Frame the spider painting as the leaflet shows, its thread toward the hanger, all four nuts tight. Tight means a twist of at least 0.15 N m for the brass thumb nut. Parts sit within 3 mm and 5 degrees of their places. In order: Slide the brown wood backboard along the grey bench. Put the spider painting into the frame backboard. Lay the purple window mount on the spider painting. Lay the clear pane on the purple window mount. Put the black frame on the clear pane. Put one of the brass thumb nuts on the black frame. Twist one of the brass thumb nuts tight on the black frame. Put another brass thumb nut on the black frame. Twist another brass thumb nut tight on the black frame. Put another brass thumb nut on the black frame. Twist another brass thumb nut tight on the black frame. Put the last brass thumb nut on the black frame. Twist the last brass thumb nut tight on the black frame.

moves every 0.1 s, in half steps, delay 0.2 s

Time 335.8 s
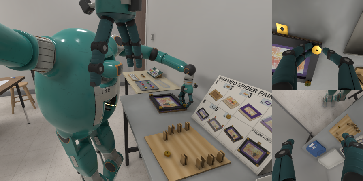C522 R491519326500600500542499591126t500425646i512574647m488574647e431495298 L582617480500600500538500407025t500521645i512479647m488479647e530541530

Li500499500m500505500
Lm500500499
Lt500491496i500508497m500507497
Lt500483492i500515495m500514495
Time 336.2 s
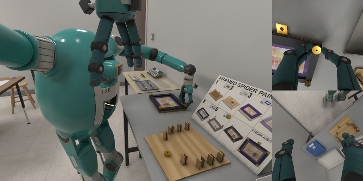C522 R491519326500600500542499591126t500425646i512574647m488574647e431495298 L582617480500600500537500407019t500517645i512481646m488481646e530541530

Li500515495
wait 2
L499498498500520500500t500484493m500514495
L499498498500542500500i500514495
L497498499499552498500t500483493
L498498501501552497500t500483492i500515495m500515495
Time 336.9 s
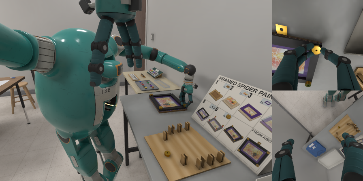C522 R491519326500600500542500591126t500425646i512574647m488574647e431495298 L582617480499600500528500404016t500516645i512482646m488483646e530541530

L498498501501552497500
L500498500502550499500t500482491m500515494
L500500500500550500500t500481491i500515494
L498500501499552498500i500516494
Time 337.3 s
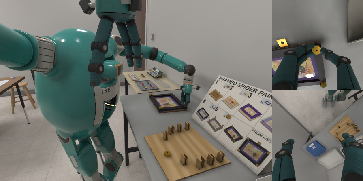C522 R491519326500600500542499591126t500425646i512574647m488574647e431495298 L582617480501600501489501401016t500516645i512483646m488483646e530540530

L499498503499552498500m500516494
L499498503501550497500t500480491
L498498501501550497500t500480490i500517493m500516493
L498498501500552500500t500479490m500517493
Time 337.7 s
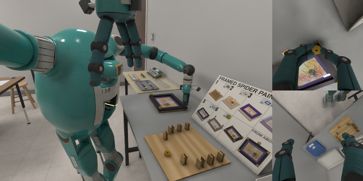C522 R491519326500600500542499591126t500425646i512574647m488574647e431495298 L582617480501600500453501412016t500516645i512483646m488483646e530539531

L498498501500552500500
L499498503501550497500t500478489i500518493
L499498503501552497500
L501498502500552500500
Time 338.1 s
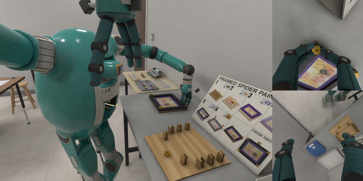C522 R491519326500600500542499591126t500425646i512574647m488574647e431495298 L581617480502600500424501436015t500516645i512483646m488483646e530538531

L500498500500550500500
L500498500499550498500
L500498500499552498500
L500498500501552497500
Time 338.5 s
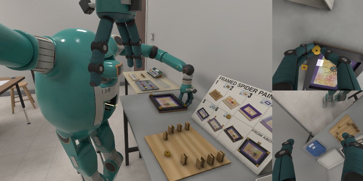C522 R491519326500600500542499591126t500425646i512574647m488574647e431495298 L581617481502600499405502469015t500516645i512483646m488483646e530537532

L501498502501552497500
L501498502499550498500
L501498502500550500500
L501498502502552499500
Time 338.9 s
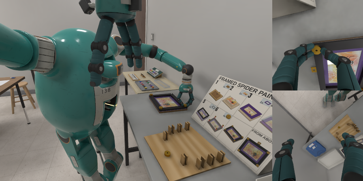C522 R491519326500600500542499591126t500425646i512574647m488574647e431495298 L581617481503600498400503507015t500516645i512483646m488483646e530537532

L503498501501552497500
L503498501499550498500
L503498501499550498500
L500498500501548497500
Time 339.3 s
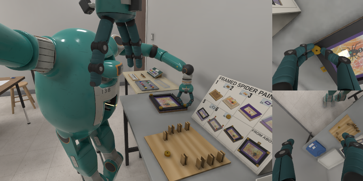C522 R491519326500600500542499591126t500425646i512574647m488574647e431495298 L582617481502600498410503544015t500516645i512483646m488483646e530536532

L500498500501530497500
L500498500500510500500
hold
hold
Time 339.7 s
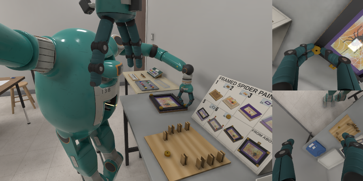C522 R491519326500600500542500591126t500425646i512574647m488574647e431495298 L582617481503600497425504567015t500515645i512483646m488483646e530536532

hold
hold
hold
L499496498
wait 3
Lt500489496i500510497m500509497
Lt500499500i500501500m500501500
Lt500501500i500499500m500499500
Lt500502500i500498500m500497500
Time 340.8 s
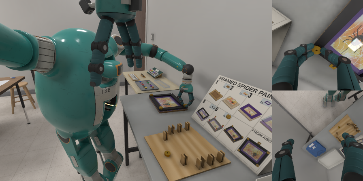C522 R491519326500600500542500591126t500425646i512574647m488574647e431495298 L582617481502600497425504566017t500516645i512482647m488483647e530536532

Lt500503499i500497499m500496499
Li500497499
Lm500498500
Lt500502500
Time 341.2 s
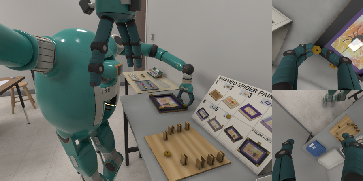C522 R491519326500600500542499591126t500425646i512574647m488574647e431495298 L582616481502600497425504566024t500520645i512479646m488479646e530536532

L500498500500488500500t500503501
L500496500500464500500m500499500
L500494500499434503500i500499501
L499494498499408503500
L498496497499396503500t500501500
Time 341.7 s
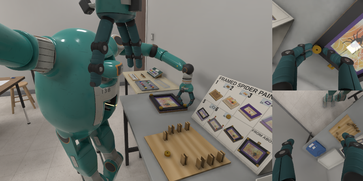C522 R491519326500600500542499591126t500425646i512574647m488574647e431495298 L582616481503600497414504552028t500523645i512478646m488478646e530536532

L498500497499392503500
L501500497499388503500
L502498496499388503500
L502498499499390503500
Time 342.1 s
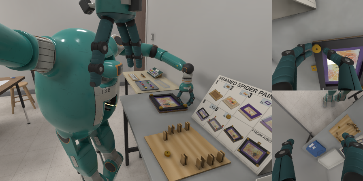C522 R491519326500600500542499591126t500425646i512574647m488574647e431495298 L581615481503600499403502477029t500524645i512477647m488477646e530537532

L502500499499390503500
L503502498499390503500
L502504499499390503500
L503504501499388503500
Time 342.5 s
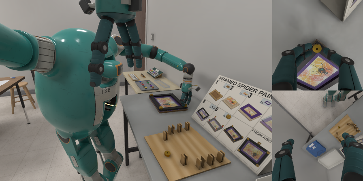C522 R491519326500600500542499591126t500425646i512574647m488574647e431495298 L582615480502600500451501413029t500524645i512477647m488477646e530539531

L503504501499390503500
L503504501499414503500
L501502502498458501500
L500500500500488500500
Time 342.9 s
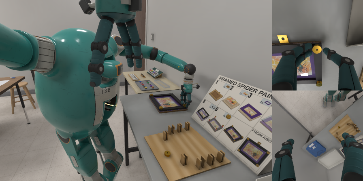C522 R491519326500600500542499591126t500425646i512574647m488574647e431495298 L582616480500600501528501404029t500524645i512477647m488477646e530541530

hold
hold
L501500497t500498500i500502499m500501500
L502502496t500494498i500506498m500504499
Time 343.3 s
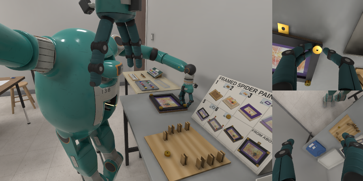C522 R491519326500600500542499591126t500425646i512574647m488574647e431495298 L582616481499600501539501408029t500524645i512477647m488477646e530541530

L502502496t500495500i500506500m500504500
Lm500504500
Lt500497501i500498501m500503501
Lt500496500m500499500
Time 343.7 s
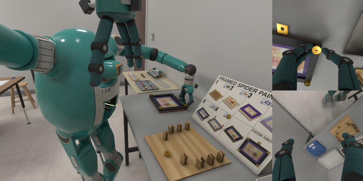C522 R491519326500600500542499591126t500425646i512574647m488574647e431495298 L583616480499600501538501408021t500519645i512481646m488480646e530542529

Lt500496500m500498500
Lt500497499i500505499m500504499
Lt500492497i500510497m500511497
Lt500491496i500511497m500512497
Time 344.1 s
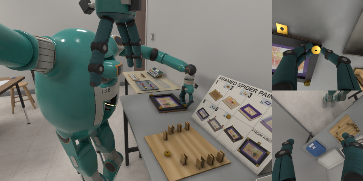C522 R491519326500600500542499591126t500425646i512574647m488574647e431495298 L583616480500600501538501408019t500516645i512480647m488480647e531542529

Lt500488495i500511496m500512496
Lt500486494i500512496m500513496
Lt500485493i500512496m500514495
Lt500484493i500513496m500515495
Lt500483492i500514495
Lm500516494
Lt500482492
L502502499i500515495
Lt500482491
Lt500481491i500516494m500518494
Lt500478489i500518493m500520492
hold
L500500500500512500500
L499500498499532498500
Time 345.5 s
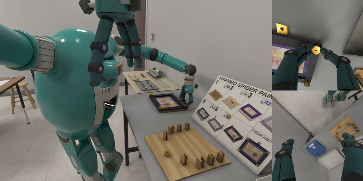C522 R491519326500600500542499591126t500425646i512574647m488574647e431495298 L583617480499600501538501408015t500515645i512483646m488482646e531542529

L499500498499546498500
L499500498499550498500
L499500498500552500500
L500500500500552500500
